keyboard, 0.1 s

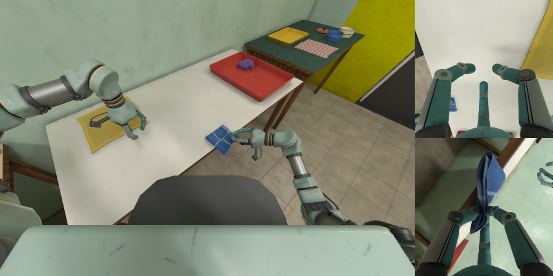R 132 563 406, -87 36 34, -34 -93 14, 1, tips 0 -10 149, 6 5 149, -5 6 149. L -297 450 354, 0 100 0, -97 0 24, 37, tips 0 26 146, 23 -13 146, -23 -13 147. Base. Head 0 54. Camera 588, 0 82 58, 100 0 0

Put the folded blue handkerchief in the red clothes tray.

R> a8 r14 w1 k1 l3 x1
